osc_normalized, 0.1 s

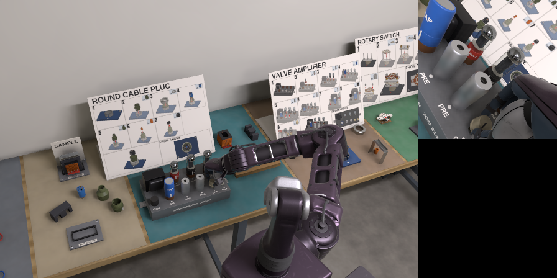R 511 -219 74, 0 1 -100, 100 9 1, 9, tips 14 24 104, 13 52 105, 6 38 53, -8 36 47, -18 35 43. Base. Camera -204 381 1162, 56 -45 -69, -60 -80 4

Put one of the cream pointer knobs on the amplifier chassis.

[-0.002, -0.003, -0.012, 0.000, 0.000, 0.000, 1.00, 0.000, 0.000, 0.000, 0.000, 0.000, 0.000, 0.000, -0.006, 0.006, 0.000, -0.006, 0.006, 0.000, -0.005, 0.006, 0.000, 0.000, 0.000]
